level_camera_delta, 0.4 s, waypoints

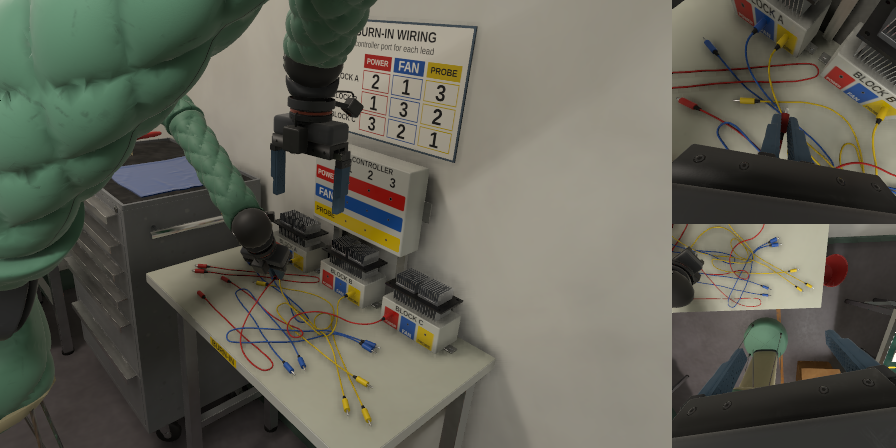R -29 257 716, 0 100 0, 81 0 -59, 110. L -112 601 1078, 22 82 53, 92 1 -38, 11. Base. Camera 1476, 2 39 92, 100 -6 0

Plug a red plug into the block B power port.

R500500500 L578517521499541499489 B500500500
